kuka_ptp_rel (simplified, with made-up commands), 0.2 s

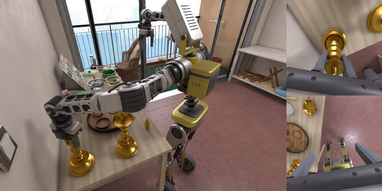R joints 135 19 -103 84 -48 98 -117, 400 -55 417, 0 0 -100, 0 -100 0, 110. L joints 54 110 -69 78 105 -79 -96, 218 672 170, 0 0 -100, -90 -43 0, 37. Torso joints 467. Base. Camera -308 772 689, 57 -62 -54, -75 -66 -2

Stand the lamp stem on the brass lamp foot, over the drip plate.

L: PTP_REL {A1 0.89, A2 -0.18, A3 -0.33, A4 0.24, A5 -0.96, A6 -0.47, A7 -20.04}
L: GRIP(26.6)
